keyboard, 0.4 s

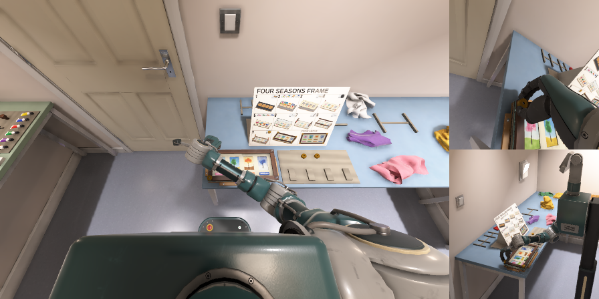R -74 662 346, -1 100 1, 35 -1 94, 16, tips 15 33 124, 23 62 125, 7 65 126, -10 43 56, -22 42 51. Base. Head 0 62. Camera 1495, 0 88 47, 100 0 0

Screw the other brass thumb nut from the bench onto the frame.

> r1 q5 thumb -2 -12 4 index 0 4 2 middle 0 9 4
